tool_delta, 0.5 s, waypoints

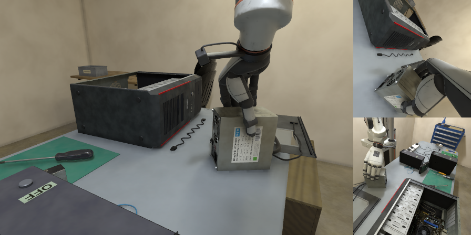R 170 190 519, 26 96 4, -12 0 99, 81, tips 22 14 177, 30 117 178, 6 116 178, -18 115 173, -39 117 155. Camera 314, 0 33 95, 100 1 0

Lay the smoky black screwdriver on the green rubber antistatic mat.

R498507494501500507484t501529496i500481498m500489498r500494499l500495500
